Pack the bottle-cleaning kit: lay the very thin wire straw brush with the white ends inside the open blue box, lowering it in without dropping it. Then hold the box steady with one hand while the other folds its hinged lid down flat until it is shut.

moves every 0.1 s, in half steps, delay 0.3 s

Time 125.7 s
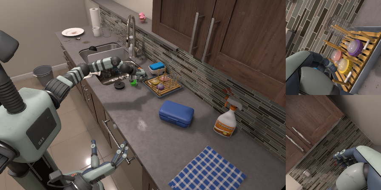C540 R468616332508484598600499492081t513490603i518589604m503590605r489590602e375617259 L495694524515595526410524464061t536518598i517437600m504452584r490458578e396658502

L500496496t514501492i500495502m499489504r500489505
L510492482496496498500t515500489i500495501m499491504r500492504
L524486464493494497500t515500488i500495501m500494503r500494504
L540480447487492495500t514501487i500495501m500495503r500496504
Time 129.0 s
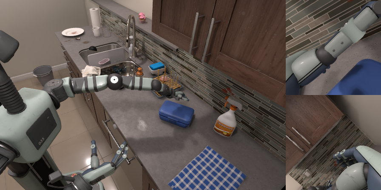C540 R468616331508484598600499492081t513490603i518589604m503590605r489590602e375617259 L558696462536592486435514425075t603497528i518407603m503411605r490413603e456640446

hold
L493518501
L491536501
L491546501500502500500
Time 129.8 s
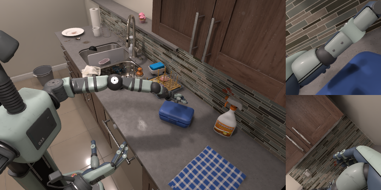C540 R468616331508484598600499492081t513490603i518589604m503590605r489590602e375617259 L557703462535592486435514425075t603497528i518407603m503411605r490413603e456643447

L484502482
L481496477500502500500
L479496474500504500500
L476496468500508500500
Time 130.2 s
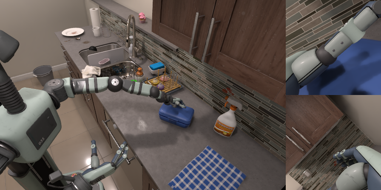C540 R468616331508484598600499492081t513490603i518589604m503590605r489590602e375617259 L556710461535592486435514426075t603497528i518407603m503411605r490413603e455645449

L473496467500510500500i500502501
L471496466500510500500i499503501
L471496466500508500500i499504502
L471498466500508500500
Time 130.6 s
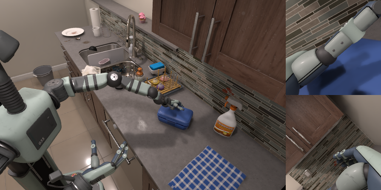C540 R468616331508484598600499492081t513490603i518589604m503590605r489590602e375617259 L552710455535592485432513428075t603497528i518406602m503411605r490413603e454641453

L469500465500510500500i501503501
L468498469500510500500i501501500
L468500469500508500500i502497499
L469500470500508500500i502493497e492500514
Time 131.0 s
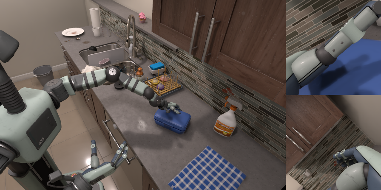C540 R468616331508484598600499492081t513490603i518589604m503590605r489590602e375617259 L546710448534592482428513432074t603497528i517409603m503411605r490413603e452636458

L469498470500510500500i501493497e497500512
L472498473500508500500i500493497
L477498477500506500500i498496498
L486498487i497501500
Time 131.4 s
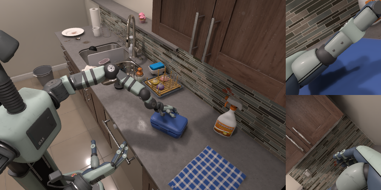C540 R468616331508484598600499492081t513490603i518589604m503590605r489590602e375617259 L540710441533592480423513437075t603497528i519407603m503411605r490413603e450634462

Li497503501
hold
hold
Li499501501
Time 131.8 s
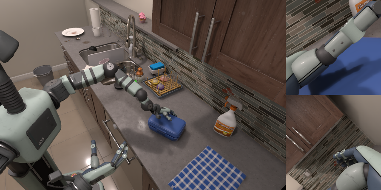C540 R468616331508484598600499492081t513490603i518589604m503590605r489590602e375617259 L535710436531592479420513441078t603497528i518401600m503411605r490413603e449633464

hold
L499498502
L502500501
L500500500
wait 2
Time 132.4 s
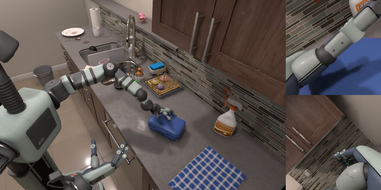C540 R468616331508484598600499492081t513490603i518589604m503590605r489590602e375617259 L535710436531592479421513441077t603497528i515404601m503411605r490413603e449633464

Rt500503501i500497501m500497500r500497500 L486498487500502500500
Rt500504501m500499500r500496500 L473498476501506498500
Rt500518504i500490503m500495501 L469498472501508498500
R497502501t500501500i500498500m500498500 L467498471500506500500
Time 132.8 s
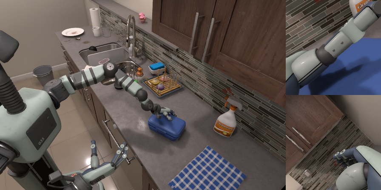C540 R468616331508484598600499492081t513490603i518589604m503590605r489590602e375617259 L535710436531592479420513441076t603497528i515404601m503411605r490413603e449633463

R506520507494500500500t500509502i500496501m500497500 L468498469500506500500
R515542515489500500500t501518501i500492501m500495500 L468498469500508500500
R525564523486500498500t500496499i500505499m500501500 L469500472500508500500
R531578528479500498500i500507498m500501500 L470500472500508500500
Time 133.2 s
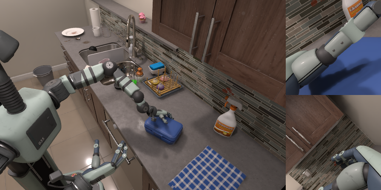C540 R468617332508485598600499492073t512498606i518582607m503586606r490586602e375617259 L529710430531592477418514445077t603497528i515403601m503411605r490413603e448632465

R534584532477500497500 L472500473500508500500
R534588532477500497500 L473498476500508500500
R534590532478500500500i500504499 L478498484500506500500
R534590532478500500500 L488496493500504500500
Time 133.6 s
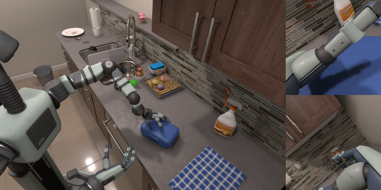C540 R475632337508498600600497492073t513498605i518581607m503585606r490586602e384616262 L523710423529592475415514450077t603497528i515403601m503411605r490413603e448631465

R534590532477500497500t500499500 L498486504
R534588532477500497500 L507474509500502500500
R535588534477500499500 L503452508e492486510
R535588534477500499500 L494438500503498499500i500501500e491480505
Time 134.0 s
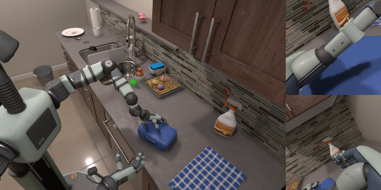C540 R483653344508514599600494493078t512494605i518584606m503585606r490586602e398619268 L519709420528592474413514453076t603497528i515404601m503411605r490413603e447630466

R534588534477500497500 L474452478510496491500e507478477
R534588532477502497500 L456476460519492482500
R537590531477502499500 L448490448523490477500
R536588528478500500500 L449500446523490477500e545492373
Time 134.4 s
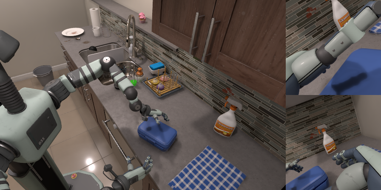C540 R492673352508531595600492495079t512494605i518585606m503585606r490586602e412624277 L519699421530592476413516453075t603497528i515406602m503411605r490413603e445627468

R530576528483500499500 L452504449521492481500e535488354
R524564525486502498500 L456506455518494484500e512468327
R523556523486502496500 L461504464516492483500e487462310
R521554522488500497500 L465498470516492483500e466476318
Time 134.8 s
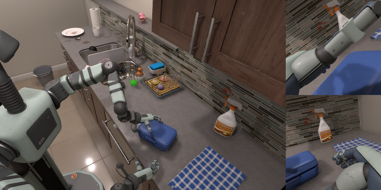C540 R500694358508547588599490496079t512494605i518585606m503585606r490586602e423633288 L510698411545589493420537452075t603497528i515406601m503411605r490413603e452623450

R518550519492500499500 L470500474514492487500e460496353
R515538517494500500500 L475502481511494489500e465508396
R510522513 L484502487507496494500e476512438
R503508508 L491500496503498497500
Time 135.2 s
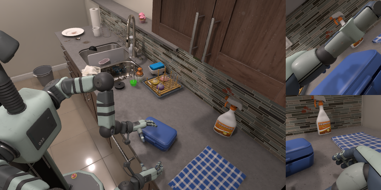C540 R506707363509554584599488497079t512494605i518585606m503585606r490586602e428642297 L503698404556583506428552454075t603497528i515406601m503411605r490413603e450616412

hold
L497500501
hold
hold
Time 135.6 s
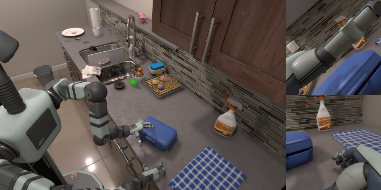C540 R508712365509556582599488497079t512494604i518585606m503585606r490586602e430647302 L500698402559580511432557455075t603497528i515406601m503411605r490413603e444617397

hold
R496498498
hold
R496498500
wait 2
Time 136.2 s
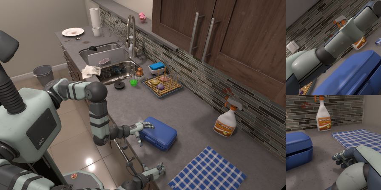C540 R508712365509556582599488497079t512494605i518585606m503585606r490586602e430647301 L500698402559580511431557455075t603497528i515406601m503411605r490413603e444618397

hold
Lt499503508
Lt487512534i501502501r500499500
Lt467518553i502504502r500498500
Lt443516556i502505502m500499500r500497500
Lt424503542i502503502
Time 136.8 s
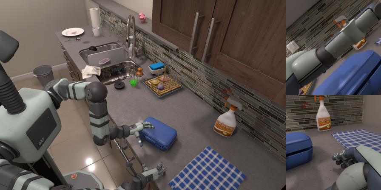C540 R508711365509556582599488497079t512494605i518585606m503585606r490586602e430647301 L500698402559580511431557455076t603497534i515406601m503411605r490413603e445618397

hold
Lt466495507
Lt489498501
L497498501t495499500
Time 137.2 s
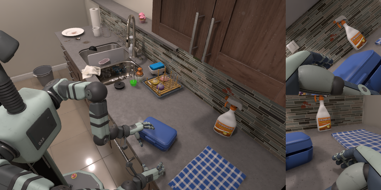C540 R508711365509556582599488497079t512494604i518585606m503585606r490586602e430647301 L500698402559580511431557455080t534515600i518410604m503411605r490410603e445618397

R497496501
Re500504500 L497496501t499500500e498500506
Re499506497 Le494500508
Re500506496 Le493502510
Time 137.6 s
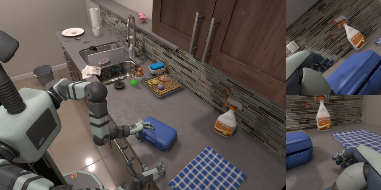C540 R508711365509556582599488497079t512494604i518585606m503585606r490586602e430647301 L500698402559580511431557455080t513511603i518410604m503410605r490410603e444618397

Re498506495 Le495502513
Re498510495 Le492504514
Re496510494 Le489506517
R500496500498500499500e495510496 Le489506517
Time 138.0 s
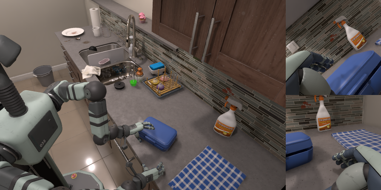C540 R508711365509556582599488497079t512494604i518585606m503585606r490586602e430647300 L500698402559580511431557455080t513511603i518411604m503410605r490410603e443617398

Re495510496 Le489506517
R497498501e497512497 Le490508518
Re496512498 L497500501e491508516
Re498510499 Le493508512
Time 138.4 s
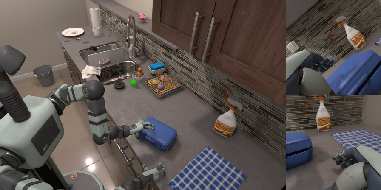C540 R508711365509557582599488497079t512494605i518585606m503585606r490586602e429648299 L500698402559580511431557455080t513511603i518411604m503410605r490410603e441618401

R497500501
Re500508500 Le498504504
L497500501
hold
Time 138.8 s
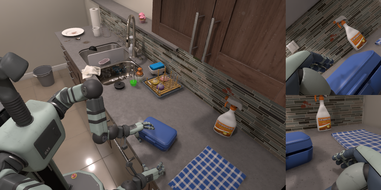C540 R508711365509556582599488497079t512494605i518585606m503585606r490586602e428650298 L500698402559580511431557455080t513511603i518411604m503410605r490410603e438620404

hold
hold
R512500518500498500500
R528502536500496500500
R539504547499494502500
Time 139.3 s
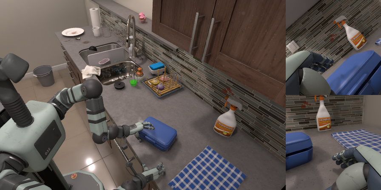C540 R508711365509556582599488497079t512494605i518585606m503585606r490586602e427650298 L500698402559580511431557455080t513511603i518411604m503410605r490410603e438620404

R543502553500492500500
R544502555500492500500
R543504553500494500500
R538502549500494500500
